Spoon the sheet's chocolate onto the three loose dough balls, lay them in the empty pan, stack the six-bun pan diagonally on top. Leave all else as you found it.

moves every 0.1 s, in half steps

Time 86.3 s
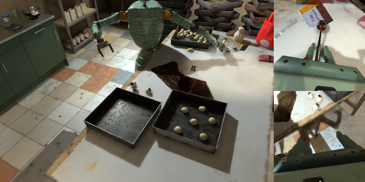C541 R414758689547568445424501435110e373726790 L733802743574562527534500406038e637738765

hold
L498496499
L491476496
L479456492497498501500
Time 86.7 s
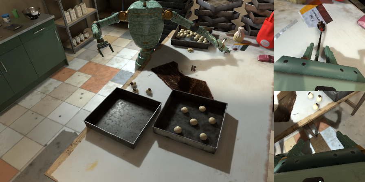C541 R414758689547568445424501435110e373726790 L732800742574561527534500406038e639736768

L470454492491490504500
L470466489485480508500
L479482492487484507500
hold
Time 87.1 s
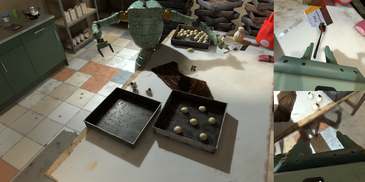C541 R414758689547568445424501435110e373726790 L727792740570566528543494410038e643728774

hold
hold
L474500489481474506500
L447498476462446512503
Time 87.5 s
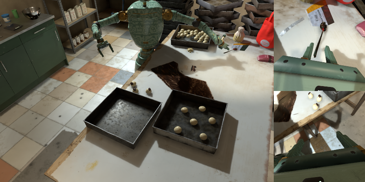C541 R414758689547568445424501435110e373726790 L725793740566569530549490414038e643728773

L431498468456434516500
L426500465459434515504
L422498463462434512500
L420498462467432512505
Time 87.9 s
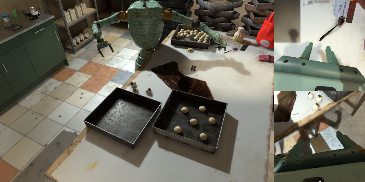C541 R414758689547568445424501435110e373726790 L709792732543584532584475452045e641730770

L420496460470432512500
L417496456471432512505
L417496456473432513500
L417494456478432513505
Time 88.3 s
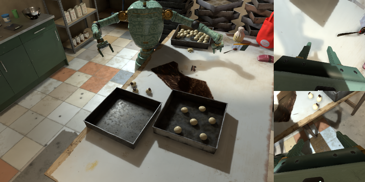C541 R414758689547568445424501435110e373726790 L692791723520594528598478504055e640731766

L415492455479432514500
L414490452481434515504e500496496
L414490452483434516500
L415488451485434517505
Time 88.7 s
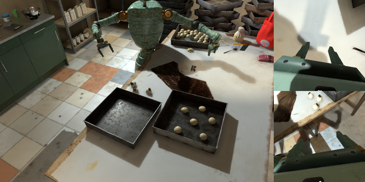C541 R414758689547568445424501435110e373726790 L674789713498598519585492552064e640731766

L413486450488432519500
L414484448489434521505
L414482448491436522500
L414482448493438523505
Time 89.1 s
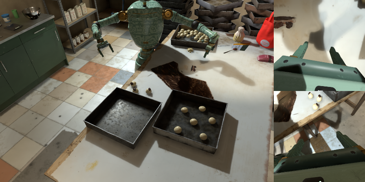C541 R414758689547568445424501435110e373726790 L656786702479598505551507586074e640731766

L413480445494438526500
L412478443495440529500
L412476443498442530500
L414476444498442530500
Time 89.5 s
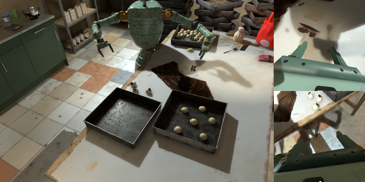C541 R414758689547568445424501435110e373726790 L638782690461592489508515598079e640732766

L415472442499444533500
L413470441500446536500e491522496
L414470439501450538500
L420470440501452538500
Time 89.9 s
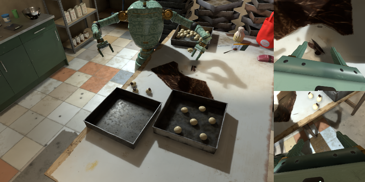C541 R414758689547568445424501435110e373726790 L620776677448580471466511593079e638735765

L436470445502458537500
L453476456502466532500
L473486473499478520500
L491494491499492506500
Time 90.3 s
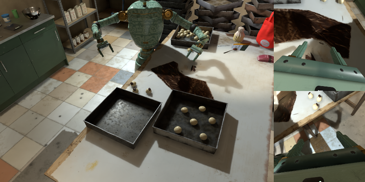C541 R414758689547568445424501435110e373726790 L610771668440569458443500582079e636739763

hold
hold
hold
B501499501
B502496503
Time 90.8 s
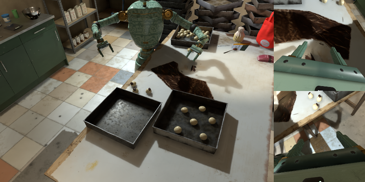C541 R414758689548568445424501435110e373726790 L610771668440568458442500582079e636739763

B504493505
B506490507
B507488509
B509485511
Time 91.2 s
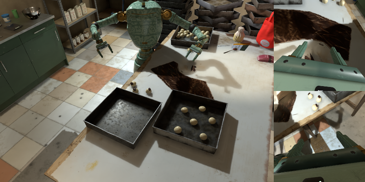C541 R412758685549568446425501434110e369726786 L608771668441568457441500581079e633739764

B510483513
B512480515
B514478517
B515475519
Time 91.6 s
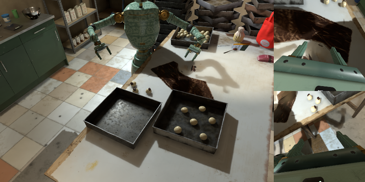C541 R409758676551568448428501431110e362726775 L606771668443568454437500578079e626739765

B517472521
B518470523
B520468525
B521466526
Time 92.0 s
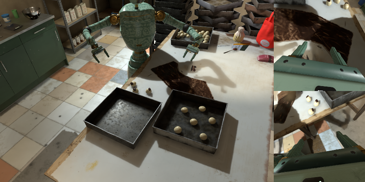C541 R406758663554568451433501426110e352726758 L603771668446568450432500574079e616739766

B522464528
B523462529
B525460530
B526458532
